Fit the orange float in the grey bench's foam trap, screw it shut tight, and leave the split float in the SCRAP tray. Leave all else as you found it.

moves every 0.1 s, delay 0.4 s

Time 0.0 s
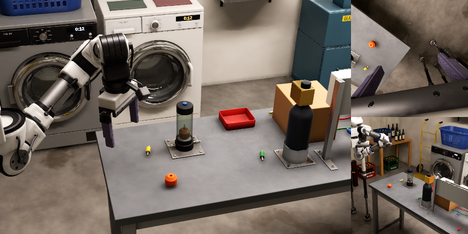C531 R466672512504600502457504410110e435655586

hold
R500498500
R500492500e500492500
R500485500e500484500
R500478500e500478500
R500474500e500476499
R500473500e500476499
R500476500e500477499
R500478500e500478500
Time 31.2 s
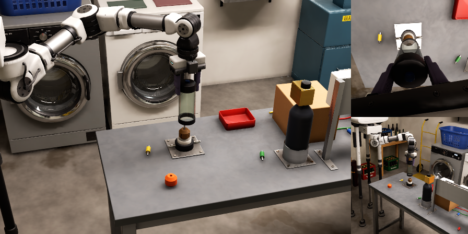C531 R510697614500600500594500535058e428648647

R523522470500551500500
R523523470500551499500
R522524471500550499500
R521526473500547500500
R518529476500541500500
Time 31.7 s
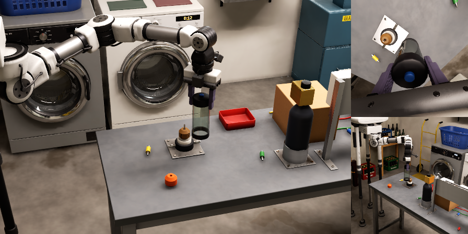C531 R522704598500600500585500447058e442654637

R511530485500527499500
R505529493500512499500
R501523499
R500516500499500500520
hold
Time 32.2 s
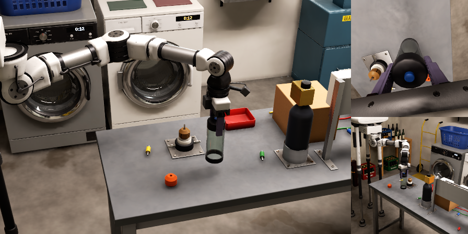C531 R533718584500600500515500401058e453662624

R499502500500500500500
hold
R500500500
hold
hold
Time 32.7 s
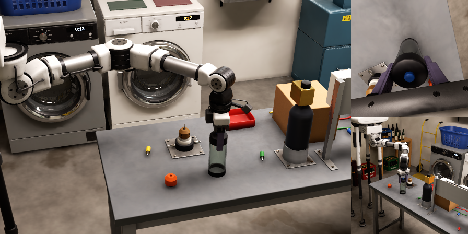C531 R535728582500600500505500400063e454668623

hold
hold
R500487500
R499472501500500500492e499490501
R496461505501499497500
R491461511501498493500
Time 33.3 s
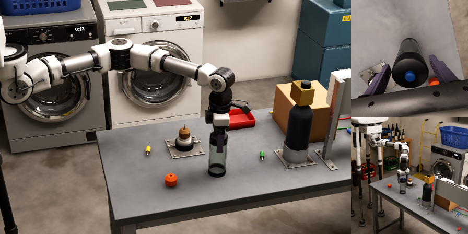C531 R535728582500600500505500400078e454668623

R484475519502496488500
R478494525503495484500
R476507527503494482500
R476511527503494482500
R475514527503495482500
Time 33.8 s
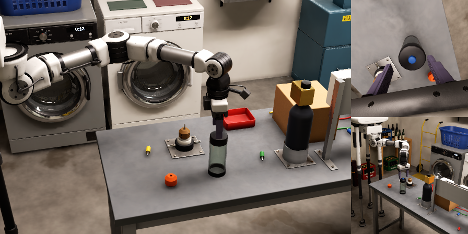C531 R533714584505600501506501400070e451661627

R475516527503495482500
R475517527502495482500
R475518527503494483500
R475520527503494483500e454525521
R476522525503495483500
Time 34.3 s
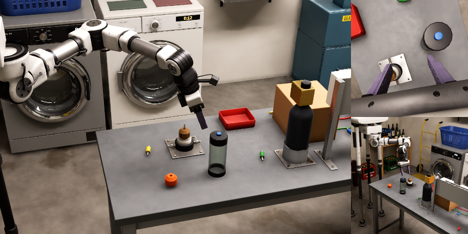C531 R521716598536593509517503401070e429661649

R481520521502496486500
R487515514502497490500
R493509508
hold
R500501500500500500500
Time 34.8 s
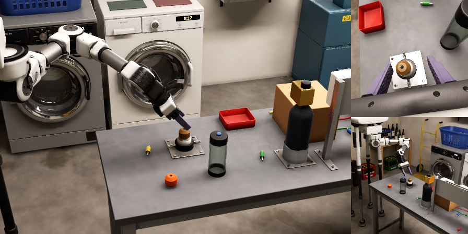C531 R507727612562576518527501404070e405672661

hold
hold
R504507502
R508514503
R510520504
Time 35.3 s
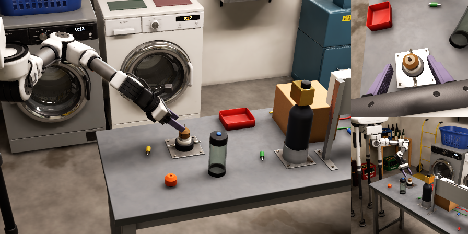C531 R504731616568570521529500404070e397678663

R510520503
R508518503
R507514502
R504509501
hold
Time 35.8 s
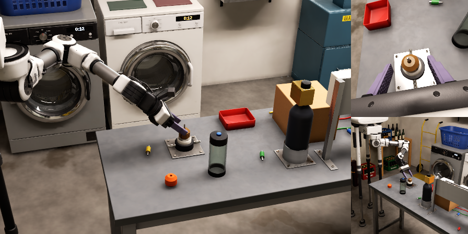C531 R506736617568570521529500404070e399681662

hold
R499499500500500500466
Re501495500
hold
hold
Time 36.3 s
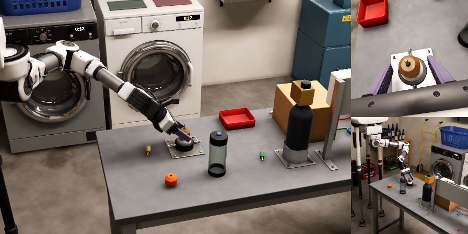C531 R509742618568570521529500404070e400686661

hold
hold
hold
hold
R500500500500500500496
